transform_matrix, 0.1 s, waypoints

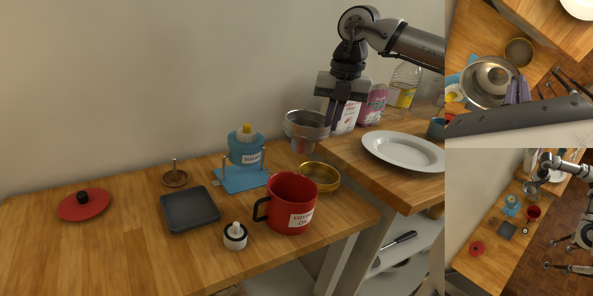R 593 -288 202, 1 0 -100, -83 -55 0, 4. Camera 299 270 474, 68 -52 -52, -60 -80 3
matrix: 0.552 -0.834 0.005 0.593 -0.834 -0.552 0.000 -0.288 0.003 -0.004 -1.000 0.202; gripper: 0.004

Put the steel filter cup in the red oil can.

matrix: 0.530 -0.848 0.004 0.565 -0.848 -0.530 0.008 -0.243 -0.005 -0.008 -1.000 0.214; gripper: 0.000
